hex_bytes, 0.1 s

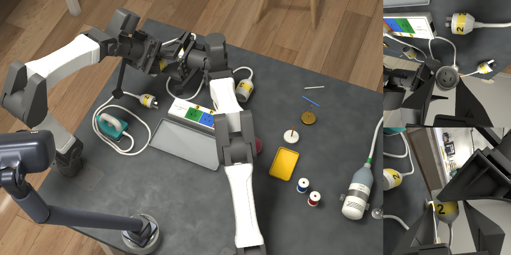R -165 1220 918, -90 13 42, -11 -99 7, 66. L -182 1220 897, 54 76 36, -72 19 67, 45. Camera 1346, -5 87 49, 100 5 0

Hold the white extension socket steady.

7FB7FB8028067FA80C1EB80080080080080080088B
